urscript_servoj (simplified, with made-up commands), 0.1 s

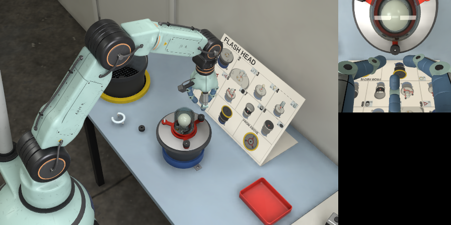R joints 1 26 87 0 59 -62, 528 -13 225, -1 0 -100, 49 87 -1, 32, tips 0 -24 146, 21 12 146, -21 12 147. Torso joints 271. Base. Camera -181 -851 1408, 37 55 -75, 83 -56 0
servoj([0.0213, 0.4567, 1.5182, -0.0023, 1.0315, -1.0739])
rq_move(198)
set_thumb([0.000, -0.024, 0.146])
set_index([0.021, 0.012, 0.146])
set_middle([-0.021, 0.012, 0.147])
set_torso([0.271])
set_base([0.000, 0.000, 0.0000])

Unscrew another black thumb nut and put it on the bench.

servoj([0.0199, 0.4940, 1.5574, -0.0054, 0.9517, -1.0695])
rq_move(197)
set_middle([-0.021, 0.012, 0.146])
set_base([0.000, 0.000, 0.0001])
